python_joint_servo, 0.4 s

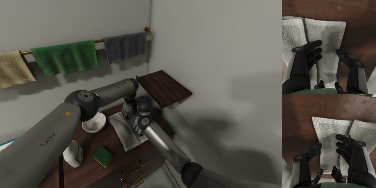R joints 21 2 -34 94 41 -111 -129, 534 -76 36, 6 4 -100, -54 84 0, 39, tips 0 -29 145, 23 27 147, 0 27 146, -23 27 147. L joints 84 -12 -122 36 -63 13 -104, 668 -10 35, 13 3 -99, 35 -94 2, 37, tips 0 28 145, 23 -27 147, 0 -27 147, -23 -27 147. Torso joints 773. Base. Head -8 42. Camera 139 -12 706, 73 -10 -67, -14 -99 0
right.servo_j([0.367, 0.040, -0.593, 1.635, 0.708, -1.929, -2.246])
right.gripper.move(0.039)
right.move_thumb(0.000, -0.029, 0.145)
right.move_index(0.023, 0.027, 0.147)
right.move_middle(0.000, 0.027, 0.146)
right.move_ring(-0.023, 0.027, 0.147)
left.servo_j([1.468, -0.210, -2.130, 0.626, -1.092, 0.236, -1.819])
left.gripper.move(0.037)
left.move_thumb(0.000, 0.028, 0.145)
left.move_index(0.023, -0.027, 0.147)
left.move_middle(0.000, -0.027, 0.147)
left.move_ring(-0.023, -0.027, 0.147)
torso.move(0.773)
base.move(0.000, 0.000, 0.000)
head.move(-0.140, 0.732)

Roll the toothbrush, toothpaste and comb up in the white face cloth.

right.servo_j([0.349, 0.035, -0.580, 1.639, 0.710, -1.905, -2.259])
right.gripper.move(0.038)
right.move_thumb(0.000, -0.029, 0.146)
right.move_index(0.023, 0.026, 0.147)
left.servo_j([1.447, -0.249, -2.161, 0.559, -1.097, 0.269, -1.833])
left.move_middle(0.000, -0.026, 0.146)
left.move_ring(-0.023, -0.027, 0.146)
